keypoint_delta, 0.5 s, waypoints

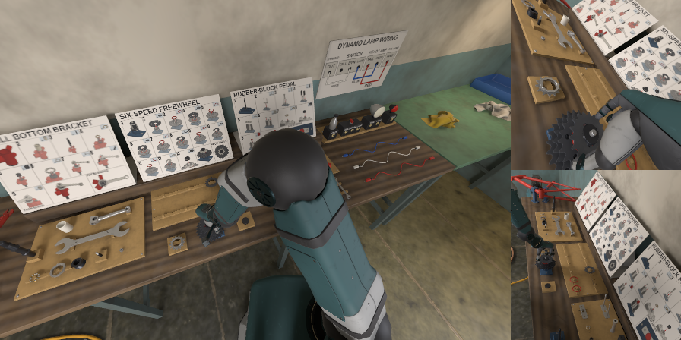R -175 713 335, 0 100 2, -75 -1 67, 49, tips 15 3 125, 15 89 126, 7 45 63. Base. Camera 796, 0 77 64, 100 0 0

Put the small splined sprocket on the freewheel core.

R501504500487500509509500491t501512500i501489501m500500500 B500500500
